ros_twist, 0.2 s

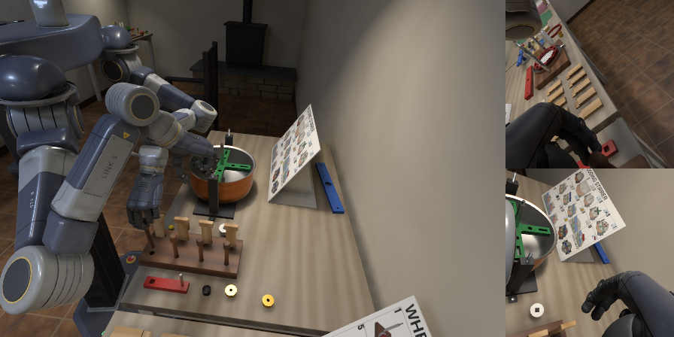R 361 -199 313, 0 0 -100, 82 58 0, 40, tips 15 19 124, 23 74 125, 6 74 125, -10 40 66, -21 39 59. L 220 -213 164, 0 0 -100, 17 98 0, 12, tips 15 -31 124, 24 -61 126, 6 -55 125, -10 -40 63, -21 -39 57. Base. Camera 441 -714 696, 9 81 -57, 100 -7 7

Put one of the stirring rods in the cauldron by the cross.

right_twist: {linear: {x: 0.000, y: 0.000, z: 0.000}, angular: {x: 0.00, y: 0.00, z: 0.00}}
right_gripper: {position: 0.040}
right_thumb: {thumb_x: 0.000, thumb_y: 0.000, thumb_z: 0.000}
right_index: {index_x: 0.000, index_y: 0.000, index_z: 0.000}
right_middle: {middle_x: 0.000, middle_y: 0.000, middle_z: 0.000}
right_ring: {ring_x: 0.000, ring_y: 0.000, ring_z: 0.000}
right_little: {little_x: 0.000, little_y: 0.000, little_z: 0.000}
left_twist: {linear: {x: 0.000, y: 0.000, z: 0.000}, angular: {x: 0.00, y: 0.00, z: 0.00}}
left_gripper: {position: 0.000}
left_thumb: {thumb_x: 0.000, thumb_y: 0.000, thumb_z: 0.000}
left_index: {index_x: 0.000, index_y: 0.000, index_z: 0.000}
left_middle: {middle_x: 0.000, middle_y: 0.000, middle_z: 0.000}
left_ring: {ring_x: 0.000, ring_y: -0.002, ring_z: -0.005}
left_little: {little_x: -0.002, little_y: -0.003, little_z: -0.006}
cmd_vel: {linear: {x: 0.000, y: 0.000}, angular: {z: 0.00}}
